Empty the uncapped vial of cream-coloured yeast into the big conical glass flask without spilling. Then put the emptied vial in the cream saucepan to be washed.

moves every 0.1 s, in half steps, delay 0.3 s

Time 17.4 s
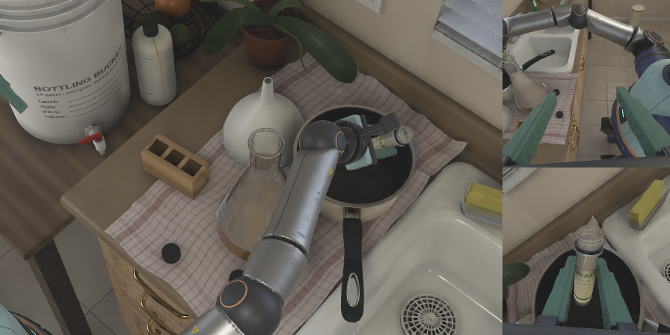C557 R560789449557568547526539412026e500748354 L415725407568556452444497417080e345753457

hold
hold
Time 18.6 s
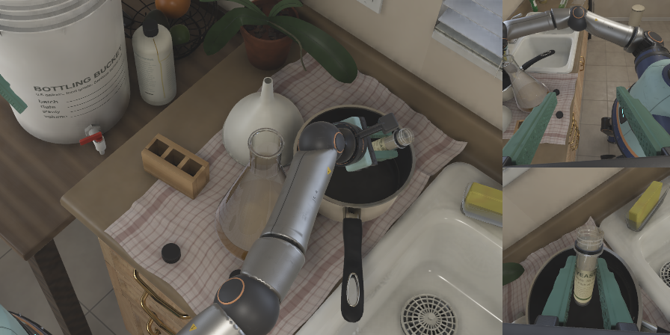C557 R561790449558568546527537411026e500748355 L415725407568556452444497417080e345753457

hold
hold
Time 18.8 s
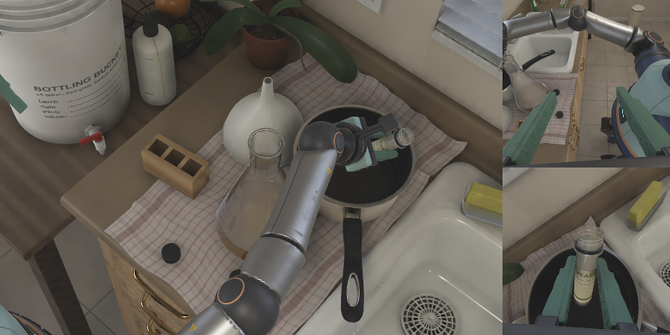C557 R561790449558568546527537411026e500748355 L415725407568556452444497417080e345753457

hold
hold
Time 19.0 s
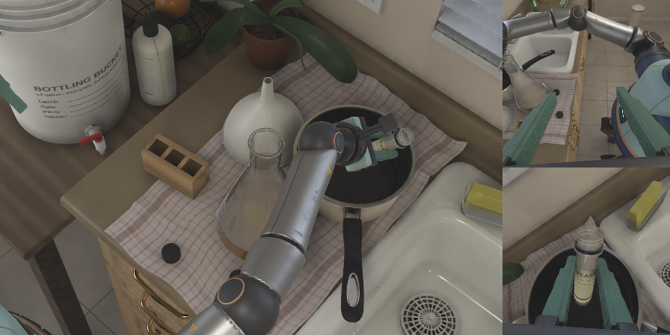C557 R561790449558568546527537411026e500748355 L415725407568556452444497417080e345753457

hold
hold
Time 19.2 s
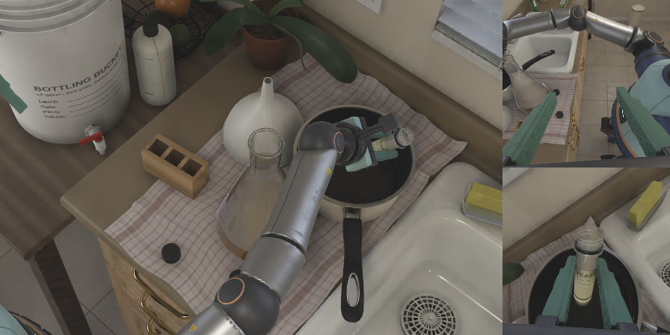C557 R561790449558568546527537411026e500748355 L415725407568556452444497417080e345753457

hold
hold
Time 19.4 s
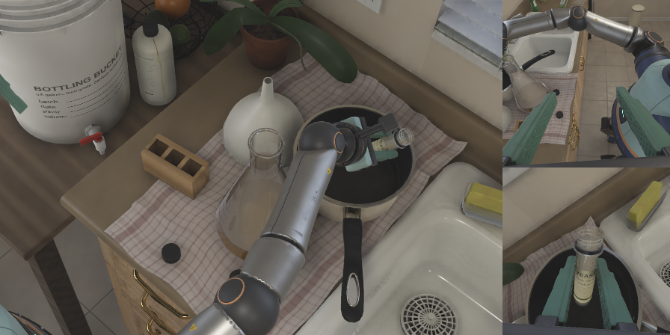C557 R561790449558568546527537411026e500749355 L415725407568556452444497417080e345753457

hold
hold
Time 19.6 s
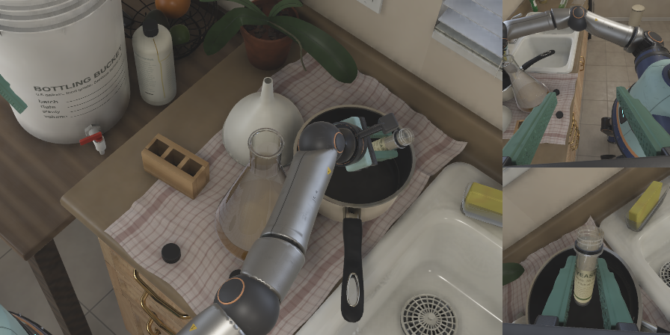C557 R561790449558568546527537411026e500749355 L415725407568556452444497417080e345753457

hold
hold
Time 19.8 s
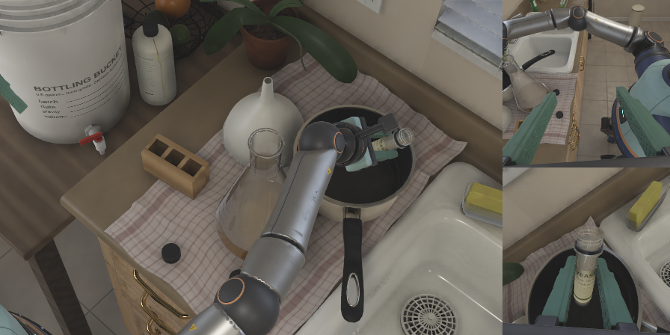C557 R561790449558568546527537411026e500749355 L415725407568556452444497417080e345753457

hold
hold
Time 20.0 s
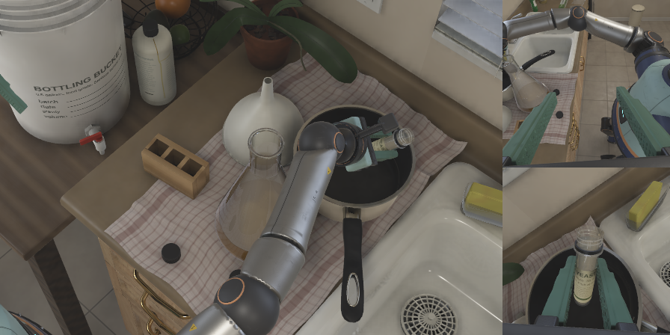C557 R561790449558568546527537411026e500749355 L415725407568556452444497417080e345753457

hold
hold
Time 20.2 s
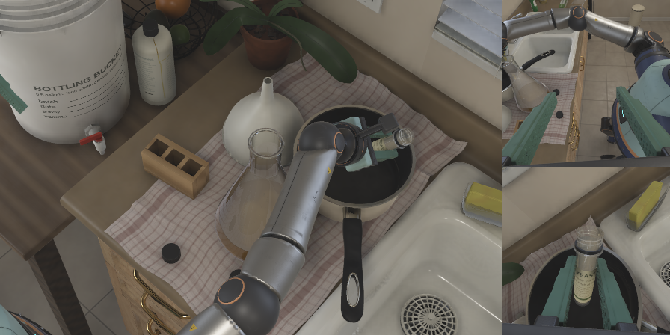C557 R561790449558568546527537411026e500749355 L415725407568556452444497417080e345753457

hold
hold
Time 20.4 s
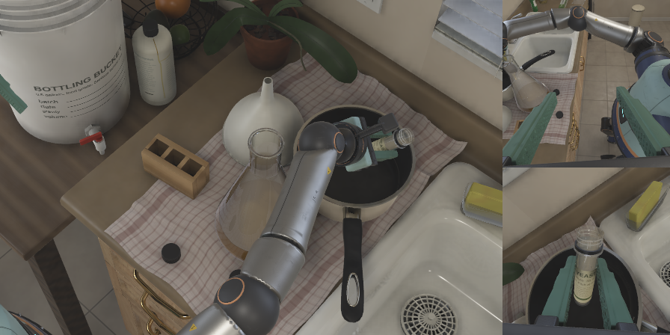C557 R561790449558568546527537411026e500749355 L415725407568556452444497417080e345753457

hold
hold
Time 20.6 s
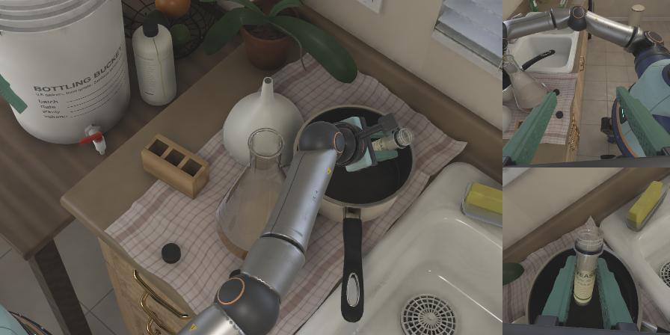C557 R561790449558568546527537411026e500749355 L415725407568556452444497417080e345753457

hold
hold
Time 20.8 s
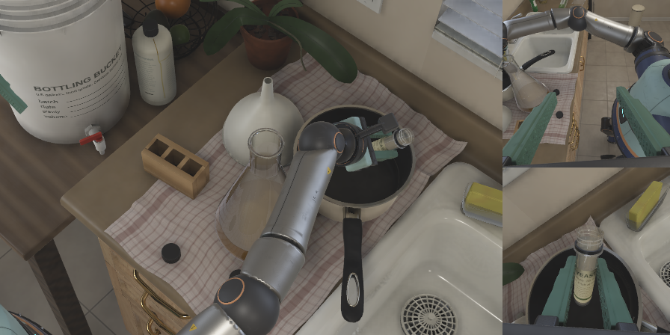C557 R561790449558568546527537411026e500749355 L415725407568556452444497417080e345753457

hold
hold
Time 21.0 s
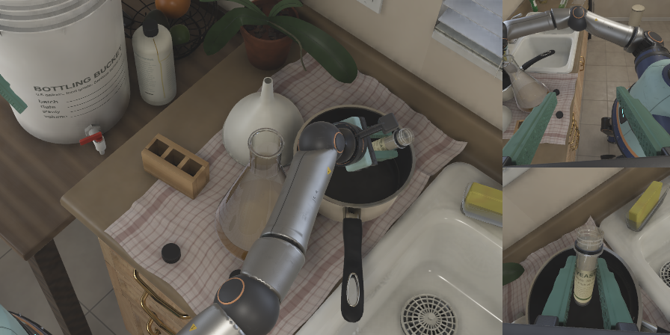C557 R561790449558568546527537411026e500749355 L415725407568556452444497417080e345753457

hold
hold
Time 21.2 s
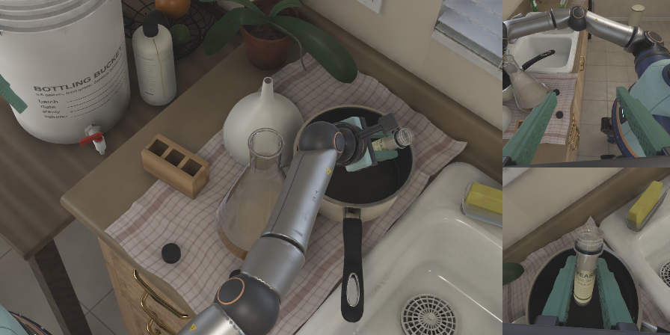C557 R561790449558568546527537411026e500749355 L415725407568556452444497417080e345753457

hold
hold
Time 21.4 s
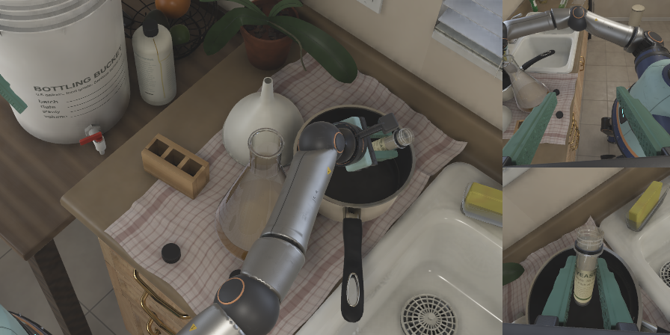C557 R561790449558568546527537411026e500749355 L415725407568556452444497417080e345753457

hold
hold
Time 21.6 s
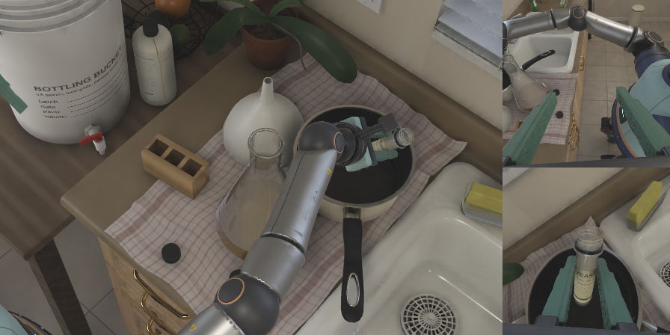C557 R561790449558568546527537411026e500749355 L415725407568556452444497417080e345753457

hold
hold
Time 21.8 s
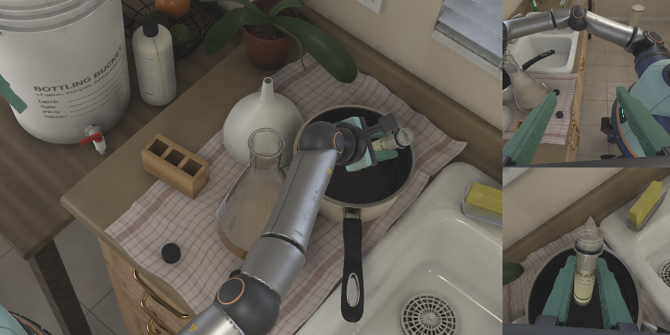C557 R561790449558568546527537411026e500749355 L415725407568556452444497417080e345753457

hold
hold
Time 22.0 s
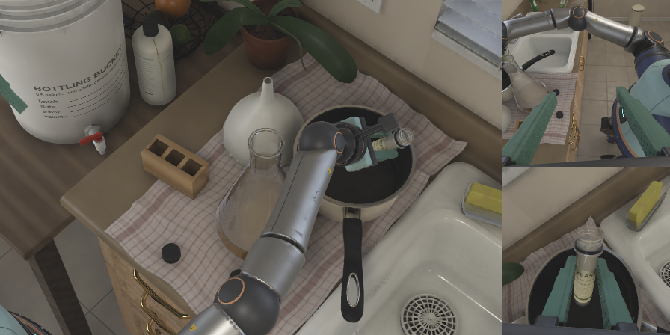C557 R561790449558568546527537411026e500749355 L415725407568556452444497417080e345753457

hold
hold
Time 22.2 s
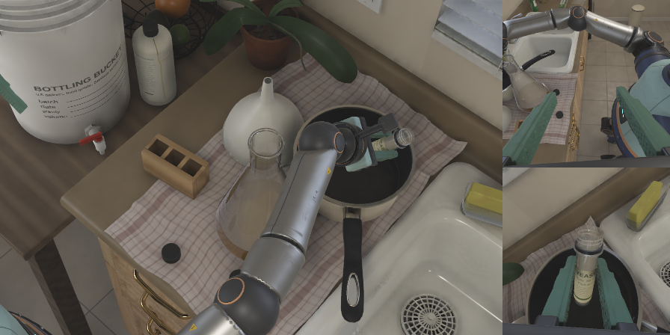C557 R561790449558568546527537411026e500749355 L415725407568556452444497417080e345753457

hold
hold
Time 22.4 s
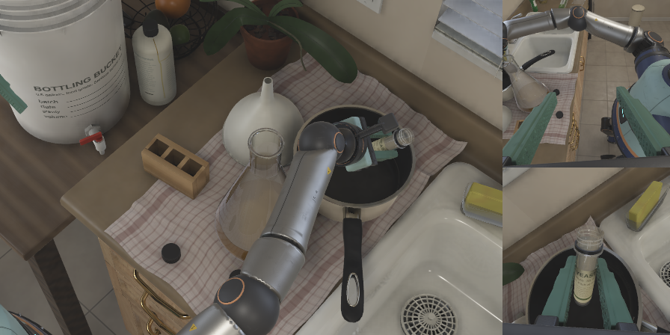C557 R561790449558568546527537411026e500749355 L415725407568556452444497417080e345753457

hold
hold
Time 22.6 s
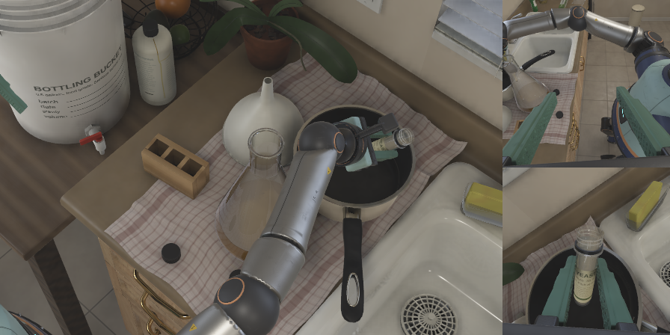C557 R561790449558568546527537411026e500749355 L415725407568556452444497417080e345753457

hold
hold
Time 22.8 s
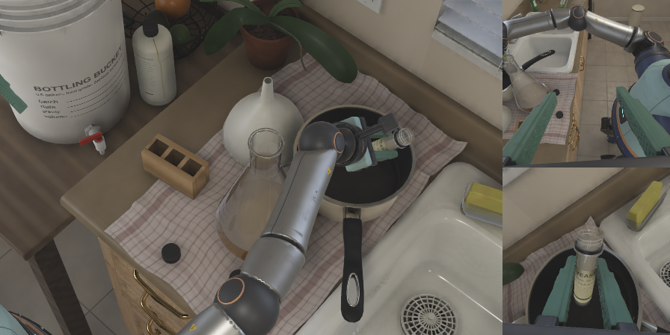C557 R561790449558568546527537411026e500749355 L415725407568556452444497417080e345753457

hold
hold
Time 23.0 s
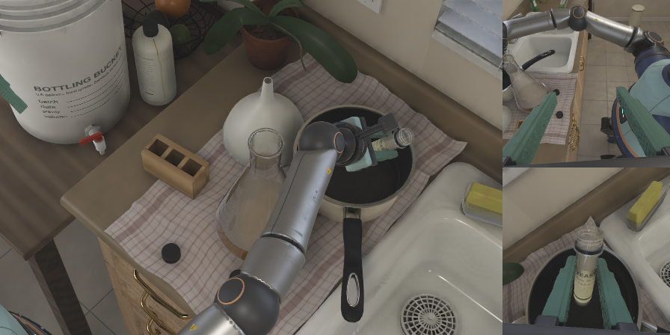C557 R561790449558568546527537411026e500749355 L415725407568556452444497417080e345753457

hold
hold
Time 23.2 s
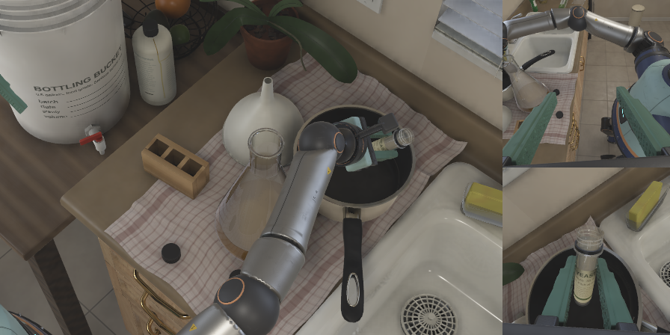C557 R561790449558568546527537411026e500749355 L415725407568556452444497417080e345753457

hold
hold
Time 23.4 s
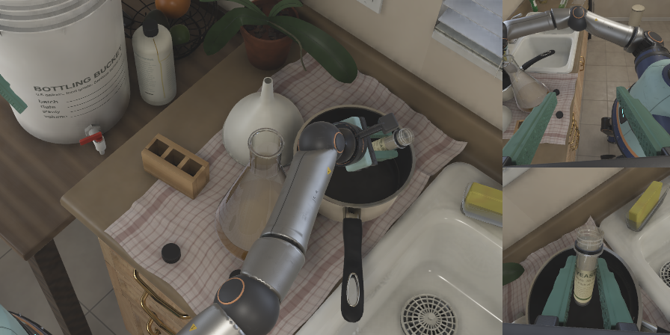C557 R561790449558568546527537411026e500749355 L415725407568556452444497417080e345753457

hold
hold
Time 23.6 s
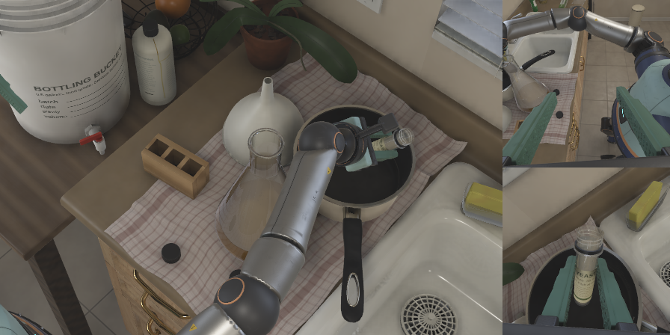C557 R561790449558568546527537411026e500749355 L415725407568556452444497417080e345753457

hold
hold
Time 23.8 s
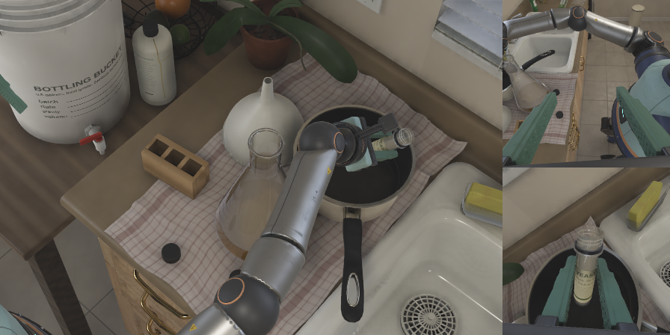C557 R561790449558568546527537411026e500749355 L415725407568556452444497417080e345753457

hold
hold
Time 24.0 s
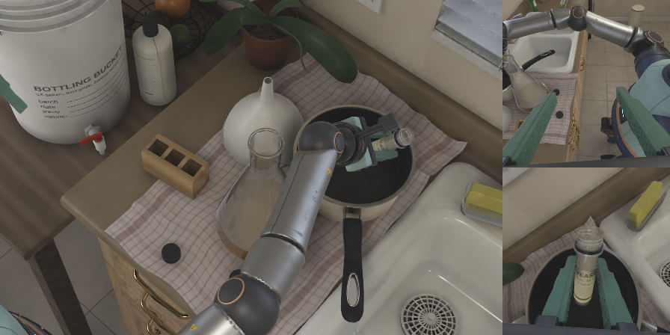C557 R561790449558568546527537411026e500749355 L415725407568556452444497417080e345753457

hold
hold
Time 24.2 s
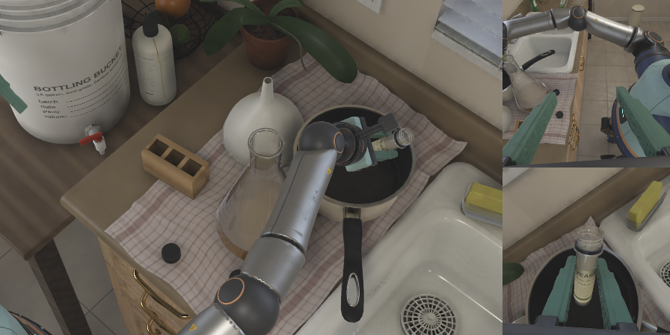C557 R561790449558568546527537411026e500749355 L415725407568556452444497417080e345753457

hold
hold
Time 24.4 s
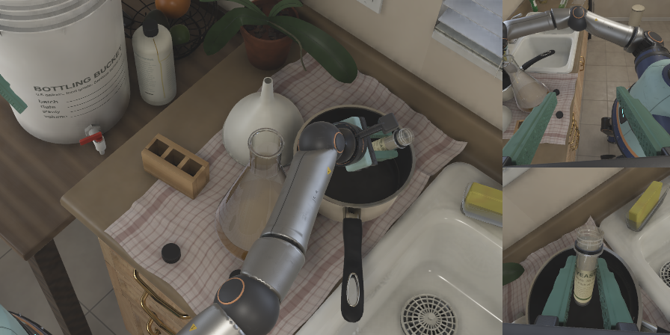C557 R561790449558568546527537411026e500749355 L415725407568556452444497417080e345753457

hold
hold
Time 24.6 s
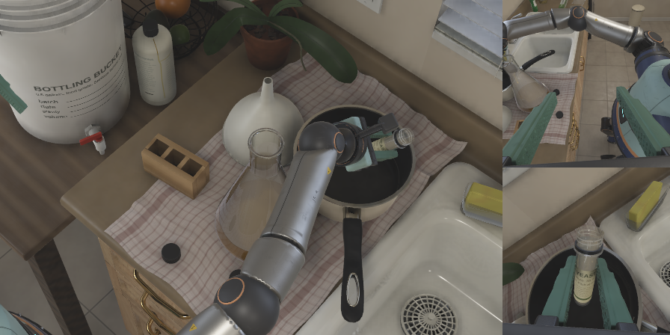C557 R561790449558568546527537411026e500749355 L415725407568556452444497417080e345753457

hold
hold
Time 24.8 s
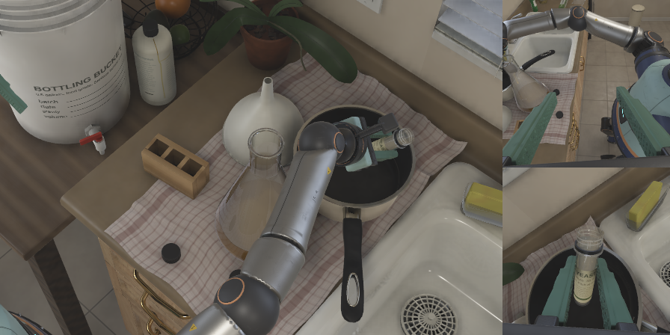C557 R561790449558568546527537411026e500749355 L415725407568556452444497417080e345753457

hold
hold
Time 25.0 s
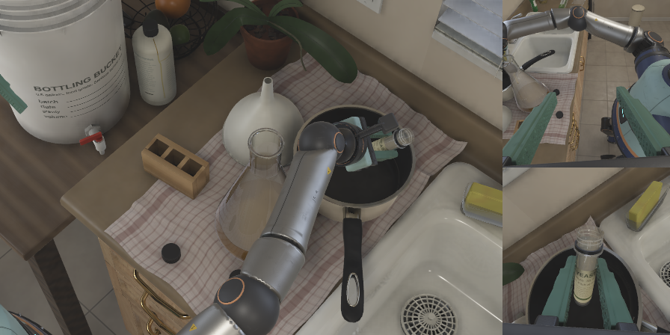C557 R561790449558568546527537411026e500749355 L415725407568556452444497417080e345753457

hold
hold
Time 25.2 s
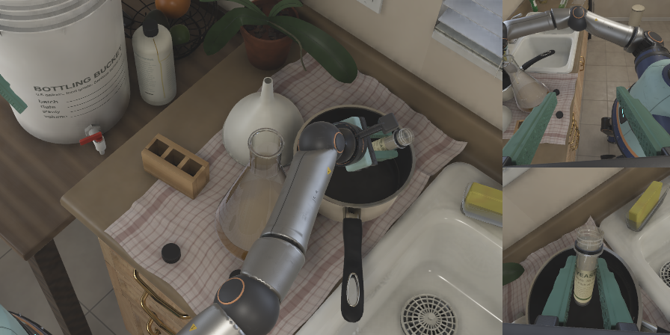C557 R561790449558568546527537411026e500749355 L415725407568556452444497417080e345753457

hold
hold
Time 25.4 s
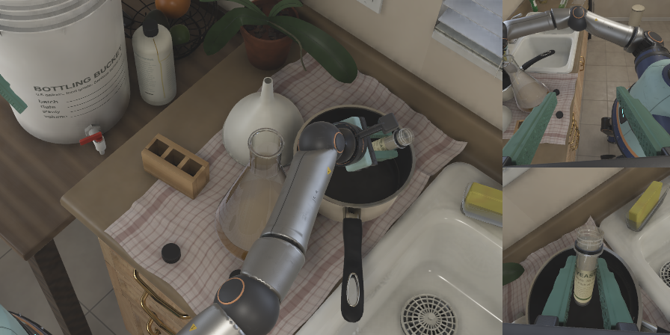C557 R561790449558568546527537411026e500749355 L415725407568556452444497417080e345753457

hold
hold
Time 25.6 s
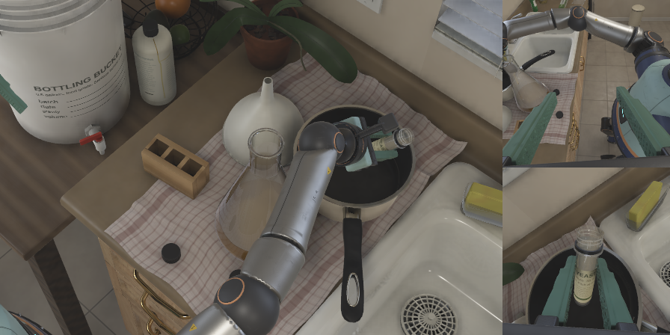C557 R561790449558568546527537411026e500749355 L415725407568556452444497417080e345753457

hold
hold
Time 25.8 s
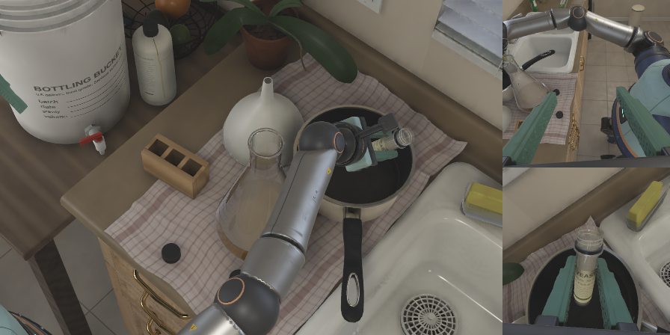C557 R561790449558568546527537411026e500749355 L415725407568556452444497417080e345753457

hold
hold
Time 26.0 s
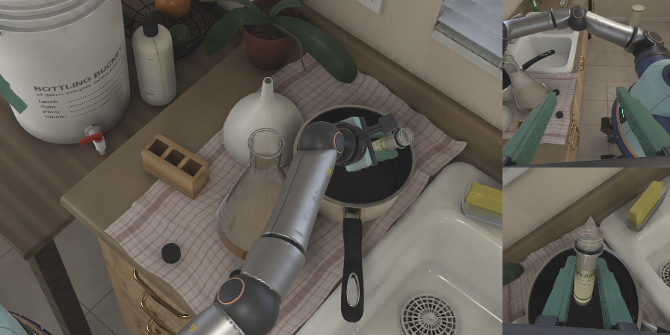C557 R561790449558568546527537411026e500749355 L415725407568556452444497417080e345753457

hold
hold
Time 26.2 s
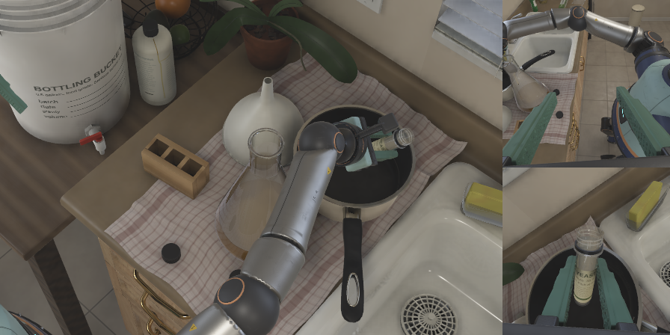C557 R561790449558568546527537411026e500749355 L415725407568556452444497417080e345753457

hold
hold
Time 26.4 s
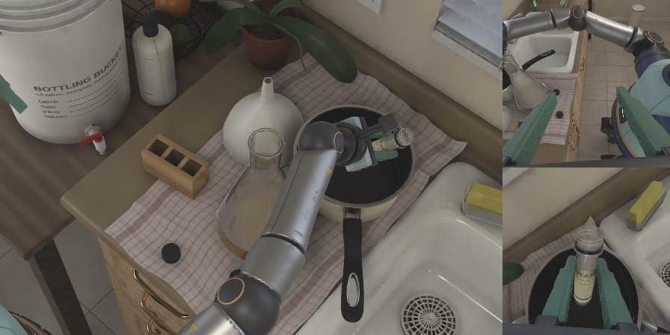C557 R561790449558568546527537411026e500749355 L415725407568556452444497417080e345753457

hold
hold
